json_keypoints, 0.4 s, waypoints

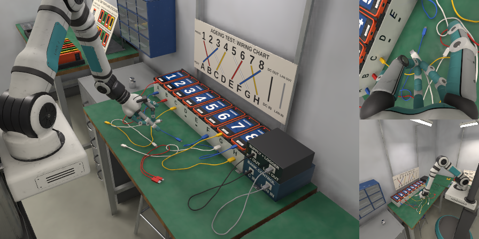R 519 224 81, 59 -30 -75, -67 34 -66, 0, tips 0 -7 144, 89 -29 145, 6 4 145, -8 5 144, -89 -29 145. Base. Camera 29 -805 861, 43 70 -57, 85 -53 -1
{"arm": {"points": [448.2, 260.0, 170.4, 525.9, 220.5, 87.3, 512.4, 227.3, 73.8], "thumb": [0.0, -7.4, 143.9], "index": [89.1, -28.8, 145.2], "middle": [6.4, 4.2, 144.7], "ring": [-7.8, 5.2, 144.4], "little": [-88.9, -29.1, 145.0]}, "base": [0.0, 0.0, 0.000]}

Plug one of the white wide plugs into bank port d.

{"arm": {"points": [513.1, 235.5, 151.8, 602.1, 227.2, 71.0, 587.5, 228.5, 57.4], "thumb": [0.0, -4.8, 142.2], "index": [88.8, -28.7, 145.4], "middle": [1.5, 2.7, 142.6], "ring": [-2.9, 3.9, 142.3], "little": [-89.0, -29.2, 145.1]}, "base": [0.0, -0.2, 0.000]}
